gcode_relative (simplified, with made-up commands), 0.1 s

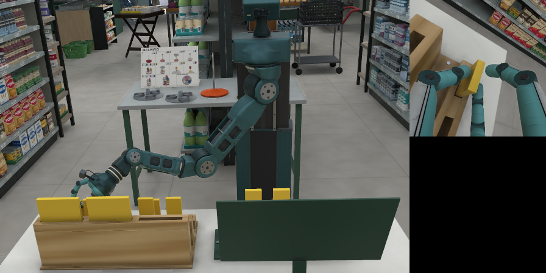R 403 -610 954, 9 -81 -57, -99 -11 0, 26, tips 0 -21 152, 19 11 152, -18 10 153. Base. Camera 1604 69 1696, -91 -17 -37, -16 99 -5

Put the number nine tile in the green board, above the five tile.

G91 G1 X0.3 Y-0.5 Z0.0 A0.0 B0.0 C0.0 S15.3
M100 (thumb) 0.0 -1.5 0.0
M100 (index) 2.5 2.0 0.1
M100 (middle) 1.0 -1.0 0.3
